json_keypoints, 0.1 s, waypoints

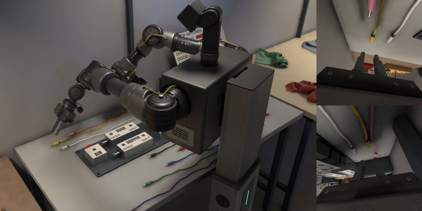R 542 -252 81, -16 -64 -76, 97 -23 -1, 26. L 675 274 80, 15 64 -76, -97 24 0, 26. Base. Camera -474 985 1002, 52 -68 -53, -79 -61 0
{"right": {"points": [560.8, -175.8, 171.6, 519.6, -246.7, 81.0, 564.5, -257.4, 80.7]}, "left": {"points": [657.2, 197.5, 170.5, 653.0, 279.4, 79.9, 697.9, 268.5, 79.8]}, "base": [0.0, 0.0, 0.000]}

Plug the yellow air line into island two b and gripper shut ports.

{"right": {"points": [564.4, -175.9, 168.5, 523.7, -246.7, 77.6, 568.5, -257.5, 77.6]}, "left": {"points": [656.3, 196.6, 168.0, 652.3, 278.6, 77.4, 697.2, 267.6, 77.3]}, "base": [0.4, 0.0, -0.001]}
